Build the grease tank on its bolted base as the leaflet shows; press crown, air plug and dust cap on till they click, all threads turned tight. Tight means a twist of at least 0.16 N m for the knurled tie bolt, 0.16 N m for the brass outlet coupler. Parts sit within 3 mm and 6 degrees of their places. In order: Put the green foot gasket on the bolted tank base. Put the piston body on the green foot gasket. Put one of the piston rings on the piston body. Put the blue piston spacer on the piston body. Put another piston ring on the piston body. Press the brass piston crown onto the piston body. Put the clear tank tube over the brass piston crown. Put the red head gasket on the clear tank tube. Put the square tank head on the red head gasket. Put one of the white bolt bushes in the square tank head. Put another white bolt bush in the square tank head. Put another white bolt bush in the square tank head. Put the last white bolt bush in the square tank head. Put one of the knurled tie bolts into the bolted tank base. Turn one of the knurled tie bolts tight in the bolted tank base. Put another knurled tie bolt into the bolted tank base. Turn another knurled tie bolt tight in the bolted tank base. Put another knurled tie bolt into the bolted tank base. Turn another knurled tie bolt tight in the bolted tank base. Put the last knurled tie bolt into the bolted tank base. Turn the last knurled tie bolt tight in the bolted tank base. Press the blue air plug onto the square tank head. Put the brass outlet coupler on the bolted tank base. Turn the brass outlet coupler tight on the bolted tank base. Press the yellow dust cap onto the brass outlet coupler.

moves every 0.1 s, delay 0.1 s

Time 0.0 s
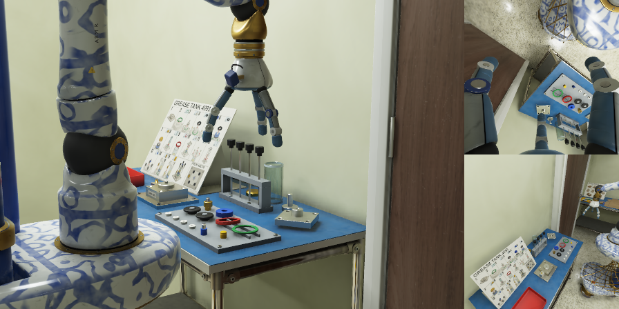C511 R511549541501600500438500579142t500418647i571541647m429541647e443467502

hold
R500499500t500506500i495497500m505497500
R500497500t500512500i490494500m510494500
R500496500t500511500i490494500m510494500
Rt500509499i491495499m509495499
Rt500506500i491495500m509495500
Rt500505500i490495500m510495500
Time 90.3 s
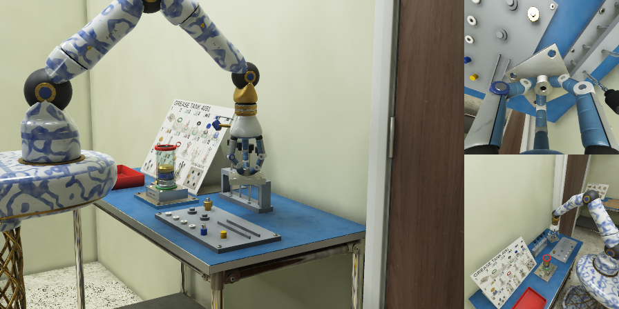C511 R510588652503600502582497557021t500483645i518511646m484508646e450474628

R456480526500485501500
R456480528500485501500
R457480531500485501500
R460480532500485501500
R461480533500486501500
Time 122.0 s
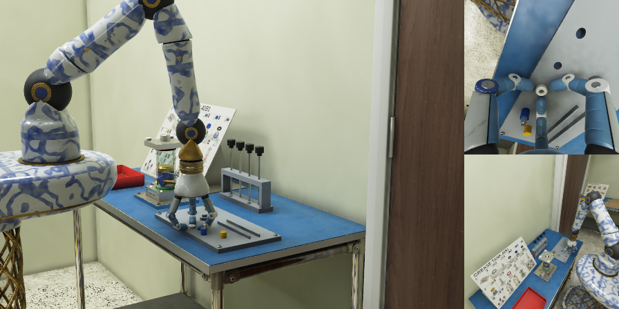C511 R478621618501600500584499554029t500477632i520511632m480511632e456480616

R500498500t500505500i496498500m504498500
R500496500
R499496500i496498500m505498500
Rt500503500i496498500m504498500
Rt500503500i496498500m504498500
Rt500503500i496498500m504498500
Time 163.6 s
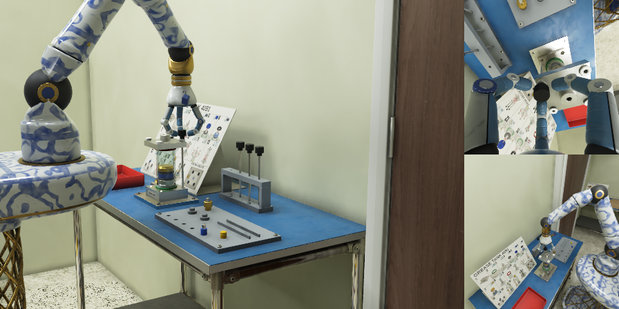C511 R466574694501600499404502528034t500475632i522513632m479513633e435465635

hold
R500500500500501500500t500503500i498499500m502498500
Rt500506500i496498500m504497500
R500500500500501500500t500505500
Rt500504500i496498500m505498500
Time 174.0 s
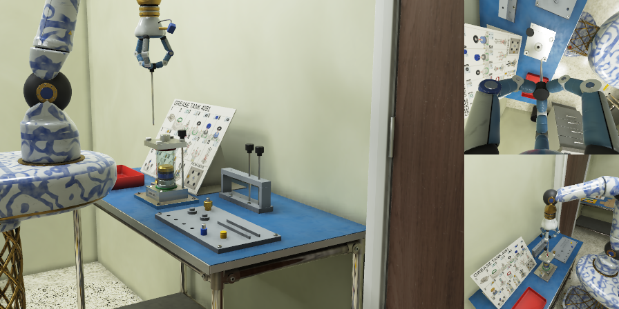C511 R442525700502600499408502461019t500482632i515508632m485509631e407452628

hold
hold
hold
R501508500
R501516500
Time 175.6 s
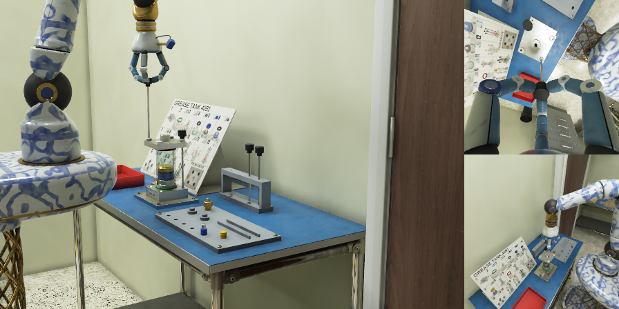C511 R440535700502600499412501453019t500482632i515508632m485509632e408453628

R500526500
R500533500
R500535499
R499534499
R499528499
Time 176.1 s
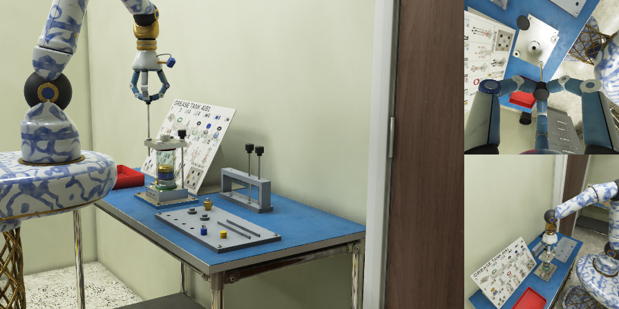C511 R440550700501600499412501453019t500482632i515508632m485509631e414454631

R500519500e513504504
R500509500
hold
hold
hold
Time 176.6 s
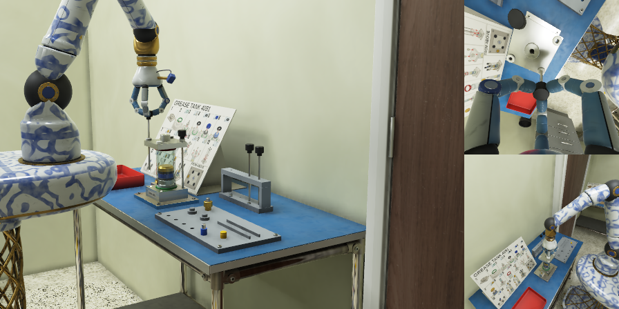C511 R440560700501600500412501453019t500482632i515508632m485509632e420456633

R500507500
R500515500m520485482
R500520500
R500522500
R500518500
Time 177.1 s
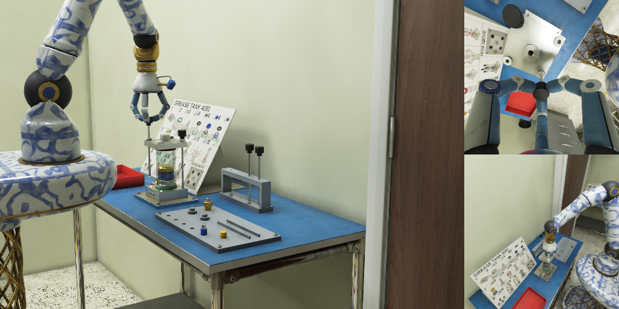C511 R440565700501600499412501453019t500482632i515508632m485509632e423458635

R500512500
R500510500
R500508500
R500505499
hold
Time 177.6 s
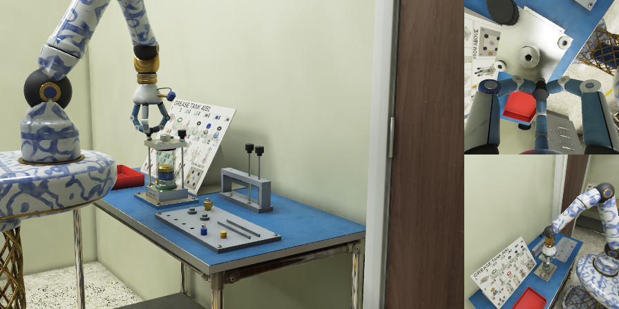C511 R440573700501600500412501453019t500482632i514508631m484508632e427460638

hold
R500503499499514500500
R501502499499529500500
R501502500500542500500
R501502500500552499500
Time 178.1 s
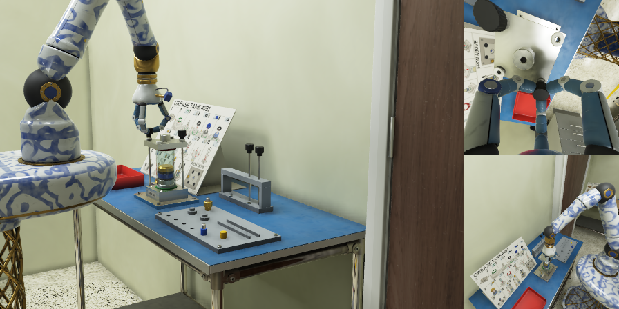C511 R440573700501600499404501473019t500482632i514508631m484508632e425460639

R501502500500556499500i477491481m521485481
R501502500500557500500
R502502500500556500500
R502502500499556500500
R502502499499556499500
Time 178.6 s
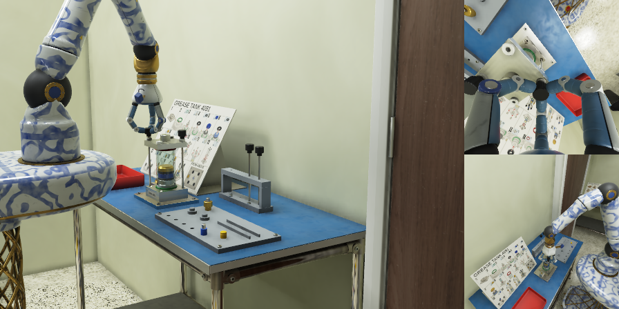C511 R440573701501600500428501569019t500482632i514508631m485509632e419458642

R502502499500556499500
R502502499500557499500
R502502499500557500500
R501502499500556500500
R501502499500556499500
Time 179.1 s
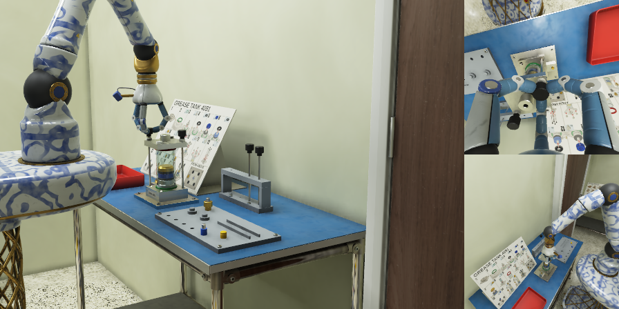C511 R440572701501600500527500596019t500482632i514508631m485509632e414458645

R501502498500556499500
R501502498500557500500
R501502498500557500500
R500502499500556499500
R500502499500556499500
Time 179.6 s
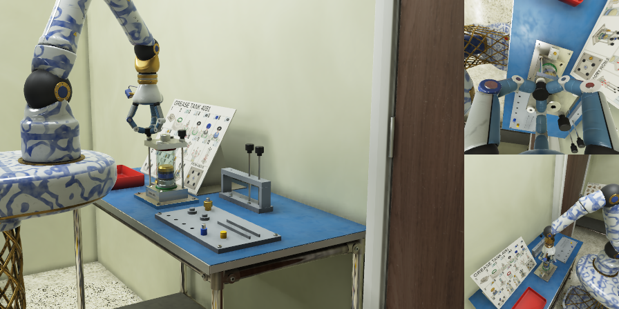C511 R440572701501600500597499523019t500482632i514508631m485508632e410457647

R500502499500556500500
R500502499500557500500
R500502499500557499500
R500502500500556499500
R500502500500556499500
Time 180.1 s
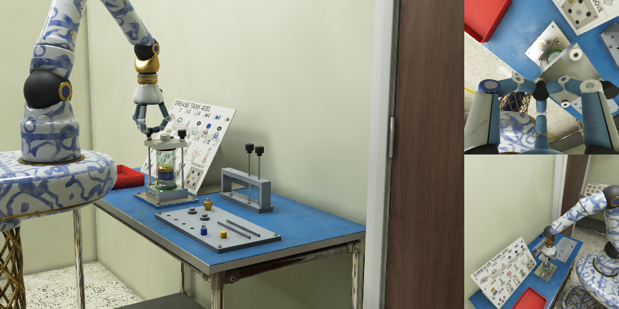C511 R440572701502600500566499425019t500482632i514508631m484508632e406458649

R500502500500557499500i477491482m522486480
R500502501500553500500
R500502501500532500500
R500502501500511500500
hold
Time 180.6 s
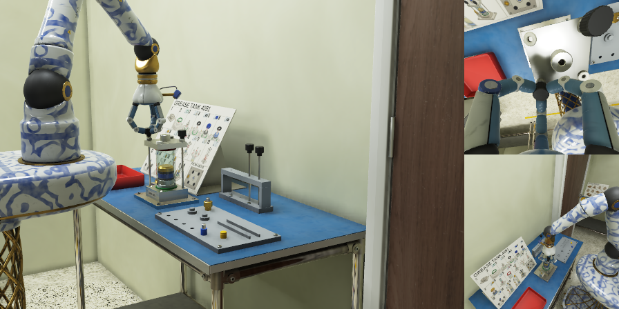C511 R440572700501600499480500402019t500482632i514508631m485509632e402458652

hold
Rt500509495i487495492m512492491
Rt500499500i499500500m501500500
R500503501500498500500i501500500m499500500
R500503501500496500500t500498500i501501500m499500500
R500502501500487500500t500498500i502501500m498501500
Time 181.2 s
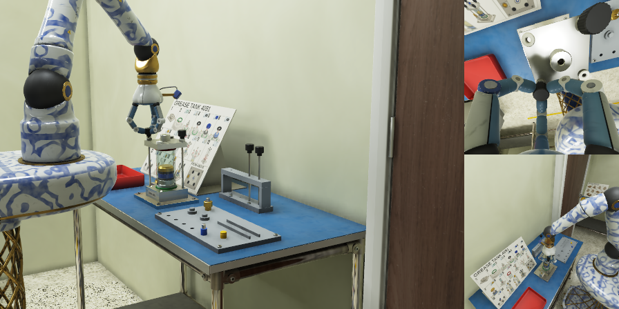C511 R440573700501600499480500402021t500481632i515509632m484509632e402458652

R500501501500474500500t500497500i502501500m498501500
R500500500500460500500t500495500i506503500m495503500
R500499500500450501500t500496501i506503501m495503501
R500499500500445501500i504502501m497502501
R500500500500445501500
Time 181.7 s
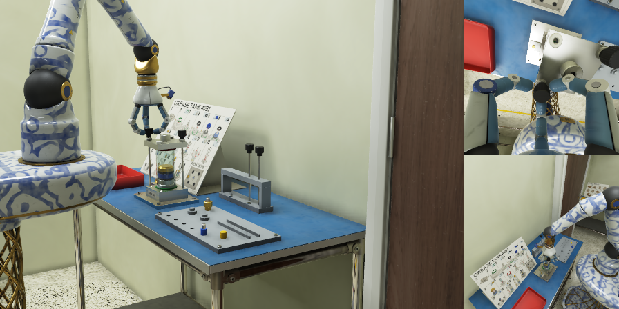C511 R440573701502600499538499408032t500476632i520512632m479512632e405458651

R500500499499445501500
R500500499499445501500
R500500500500444501500
R500500500500444501500
R500499500500444501500
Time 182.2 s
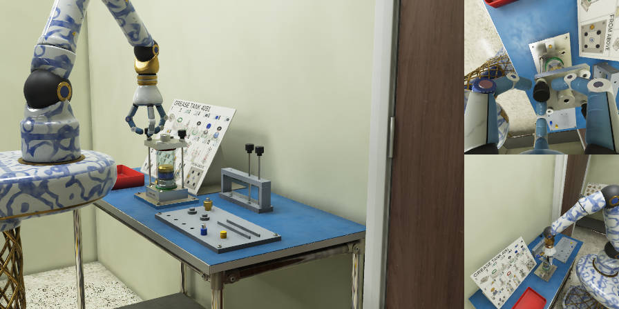C511 R440573701502600499599498490035t500475633i522513633m478513633e409458648

R500500500500445501500
R500500500500445501500
R500500500500445501500
R500500500500445501500
R500500499500444500500
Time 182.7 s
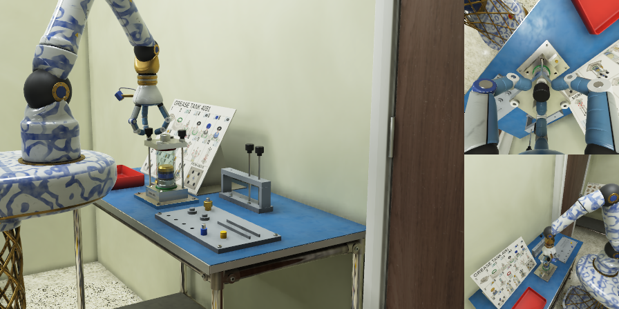C511 R440573701501600499556500583035t500475633i522513633m478513633e413458646

R500499500500444500500
R500499500500445501500
R501500500500445501500
R501500500500445500500
R500500500500445500500
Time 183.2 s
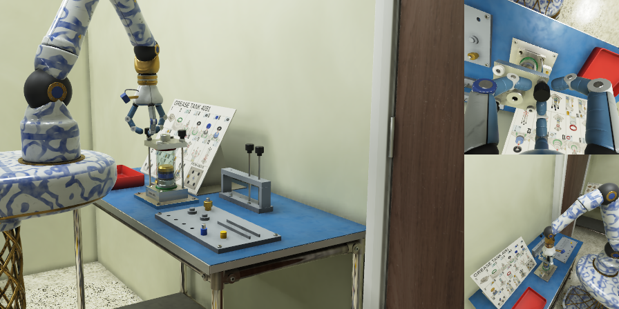C511 R440573701501600500454501589035t500475633i522513633m478513633e418458643

R499500499499445501500
R500499500500445501500
R501499500500445500500
R500500499500445500500
R500500500500448501500
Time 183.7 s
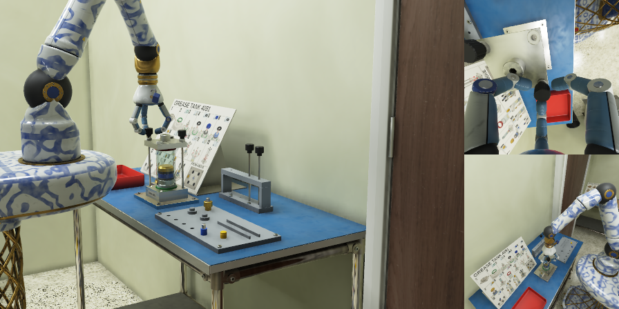C511 R440573701502600499400502502035t500475633i522513633m478513633e423460640

R500500500500468500500
hold
R500499500500499500500
hold
hold
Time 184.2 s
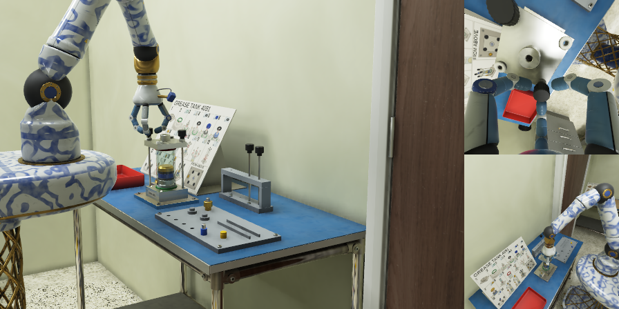C511 R440573701502600499412501453035t500475633i522513633m478513633e427461639

Rt500504500i498499500m503499500
Rt500507500i496498500m505497500
Rt500506500i496498500
R500500500500501500500t500504500i496497500m505497500
R500500500500502500500t500503500i496497500m505497500
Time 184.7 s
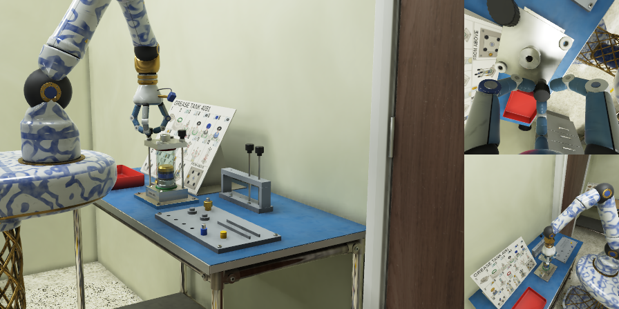C511 R440573701502600499411501454026t500481633i519511633m482511633e427461639

R500500499500504500500t500498500i496497500m500500499
R500500499500511500500t500499499i499500499m502499498
R500500500500521500500t500506495i490495493m511493492
R500500500500537500500t500514491i482490485m520488485
R500500500500550499500t500518488i477488480m524485478
